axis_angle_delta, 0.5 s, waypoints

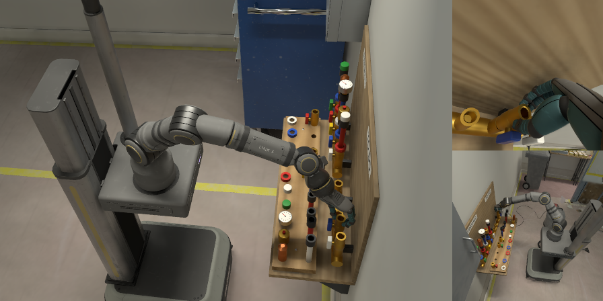R 633 -146 160, 4 -6 -100, 88 -48 6, 19, tips 13 24 105, 20 56 105, 6 54 105. Base. Camera 516 -925 1348, -15 64 -76, 99 15 -7

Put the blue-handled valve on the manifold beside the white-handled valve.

position: 0.0 0.0 0.6; gripper: 2.5; thumb: 0.0 -0.3 0.0; index: 0.0 0.3 0.0; middle: 0.0 0.2 0.0
base: 0.0 0.0 0.0
